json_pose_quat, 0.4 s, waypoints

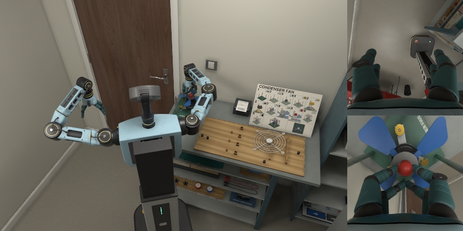R 594 -344 147, 0 0 -100, -31 95 0, 21, tips 18 -19 130, 19 19 131, -19 6 126, -19 -5 126. L 339 322 313, 0 0 -100, 0 -100 0, 112, tips 19 66 131, 19 -66 131, -19 -66 131, -19 66 131. Base. Camera -994 19 1457, 72 -11 -69, -18 -98 -4
{"right": {"position": [0.594, -0.344, 0.147], "rotation": [0.000, 0.159, -0.987, -0.001], "gripper": 0.021, "thumb": [0.018, -0.019, 0.130], "index": [0.019, 0.019, 0.131], "middle": [-0.019, 0.006, 0.126], "ring": [-0.019, -0.005, 0.126]}, "left": {"position": [0.339, 0.322, 0.313], "rotation": [0.000, -1.000, 0.000, 0.001], "gripper": 0.112, "thumb": [0.019, 0.066, 0.131], "index": [0.019, -0.066, 0.131], "middle": [-0.019, -0.066, 0.131], "ring": [-0.019, 0.066, 0.131]}, "base": [0.000, 0.000, 0.000]}

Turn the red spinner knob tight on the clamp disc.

{"right": {"position": [0.589, -0.362, 0.148], "rotation": [0.002, -0.379, -0.926, 0.002], "gripper": 0.007, "thumb": [0.019, 0.002, 0.121], "index": [0.019, -0.012, 0.115], "middle": [-0.019, -0.010, 0.117], "ring": [-0.019, 0.012, 0.116]}}
